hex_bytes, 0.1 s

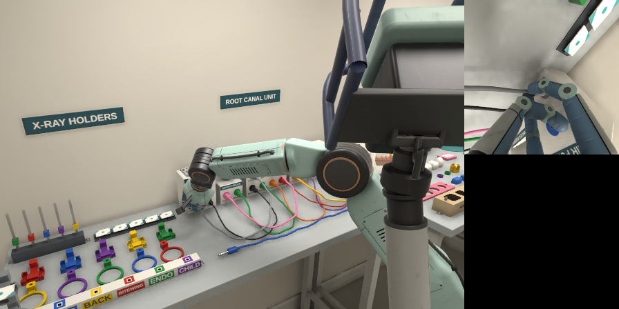R -130 510 884, -21 79 58, -42 -61 67, 30, tips 0 28 99, 6 -18 134, -12 -18 137. Base. Camera 553, -1 36 93, 100 2 0

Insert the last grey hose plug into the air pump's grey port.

7FC80680580C856836E5A800800810800800800800800800800800800
